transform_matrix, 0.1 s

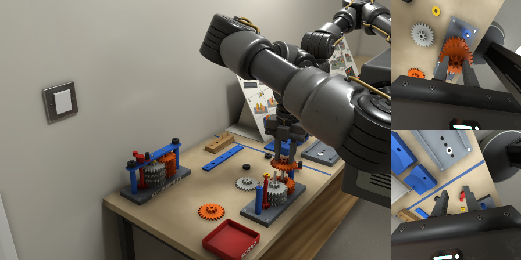R 397 -268 932, 0 0 -100, -94 34 0, 35. L 367 -48 934, 0 0 -100, -99 -17 0, 30. Base. Camera -69 867 1487, 58 -69 -42, -77 -64 -2
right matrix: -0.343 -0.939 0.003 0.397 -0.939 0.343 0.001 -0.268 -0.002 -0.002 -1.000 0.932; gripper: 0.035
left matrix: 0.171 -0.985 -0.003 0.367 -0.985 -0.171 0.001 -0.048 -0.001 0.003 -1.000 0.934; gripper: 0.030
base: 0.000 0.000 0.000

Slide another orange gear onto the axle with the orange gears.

right matrix: -0.343 -0.939 0.003 0.397 -0.939 0.343 0.001 -0.269 -0.002 -0.002 -1.000 0.932
left matrix: 0.171 -0.985 -0.002 0.367 -0.985 -0.171 -0.001 -0.048 0.001 0.003 -1.000 0.930; gripper: 0.000
